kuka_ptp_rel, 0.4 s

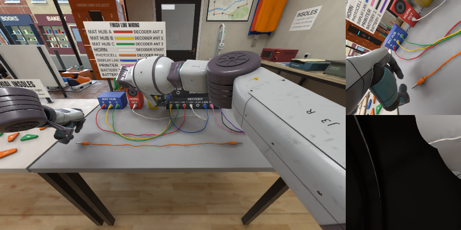R joints 136 -3 -106 60 63 -106 -58, 903 17 121, 47 -88 -5, 4 8 -100, 1, tips 24 43 133, 27 71 135, 9 56 79. L joints 146 83 -106 134 48 -80 49, 629 421 59, 8 37 -92, -100 0 -9, 6, tips 24 -39 133, 26 -77 135, 8 -54 93. Torso joints 278. Base. Head 0 33. Camera 267 0 397, 84 0 -55, 0 -100 0

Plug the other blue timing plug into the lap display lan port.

R: PTP_REL {A1 0.37, A2 2.43, A3 0.37, A4 4.55, A5 0.11, A6 -1.08, A7 1.89}
R: GRIP(0.0)
L: PTP_REL {A1 0.00, A2 -0.05, A3 0.00, A4 0.00, A5 0.00, A6 -0.04, A7 0.03}
L: GRIP(6.2)
SET_base({forward 10.7, left 10.9, turn_left 0.00})
